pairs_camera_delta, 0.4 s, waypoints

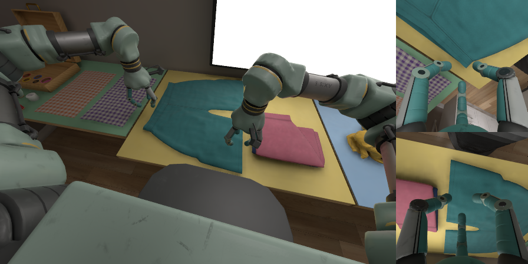R 144 23 481, 0 58 81, -85 -43 31, 46, tips 0 -31 147, 27 15 146, -27 15 146. L -219 -129 580, 0 58 81, 85 43 -31, 47, tips 0 32 147, 27 -16 147, -27 -15 146. Base. Camera 543, 0 -58 -81

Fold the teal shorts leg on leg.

R: position x=+4 y=+73 z=+21 rotation rx=-0.2 ry=+6.9 rz=+9.5 grip=+2 thumb thumb_x=+0 thumb_y=+0 thumb_z=+0 index index_x=+1 index_y=+1 index_z=+0 middle middle_x=-1 middle_y=+1 middle_z=+0 | L: position x=-9 y=+66 z=+35 rotation rx=+0.3 ry=+7.1 rz=+9.9 grip=+1 index index_x=+0 index_y=+0 index_z=-1 middle middle_x=-1 middle_y=+0 middle_z=+0
